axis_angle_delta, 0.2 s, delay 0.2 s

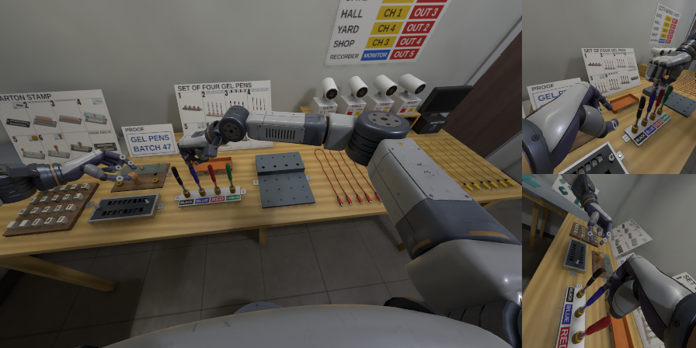R 544 166 174, 2 31 -95, 34 89 30, 0, tips 21 44 80, 17 49 125, 6 44 74, -10 40 66, -23 39 59. L 533 353 173, 3 -73 -68, -92 24 -30, 10, tips 15 -29 124, 15 -64 125, 7 -44 74, -10 -40 66, -21 -39 60. Base. Head -7 49. Camera 126 -10 573, 66 -8 -75, -12 -99 0

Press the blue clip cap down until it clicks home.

right position: 0.0 0.4 1.8; rotation: -0.91 0.42 0.03 1.0; thumb: 0.0 0.0 0.0; index: 0.0 -0.4 -0.1; middle: 0.0 0.0 0.0; ring: 0.0 0.0 0.0; little: 0.0 0.0 0.0
left position: 0.1 0.0 -0.1; rotation: -0.33 0.94 0.02 0.1; gripper: 1.0; thumb: 0.0 0.0 0.0; index: 0.0 0.0 0.0; middle: 0.0 0.0 -0.1; little: 0.0 0.0 0.0
base: 0.0 0.0 0.0
